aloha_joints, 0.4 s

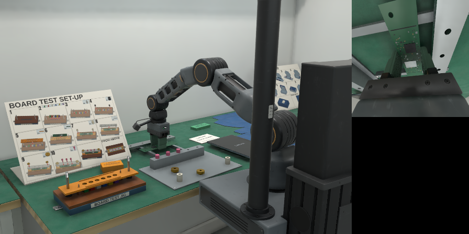R joints -12 54 69 0 57 -87, 624 119 826, 0 0 -100, 99 16 0, 43. Torso joints 452. Base. Camera -693 756 1322, 85 -47 -25, -48 -88 -1
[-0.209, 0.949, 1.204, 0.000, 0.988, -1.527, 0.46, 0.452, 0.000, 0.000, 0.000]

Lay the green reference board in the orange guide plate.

[-0.235, 0.864, 1.251, 0.000, 1.027, -1.500, 0.33, 0.452, 0.000, 0.000, 0.000]
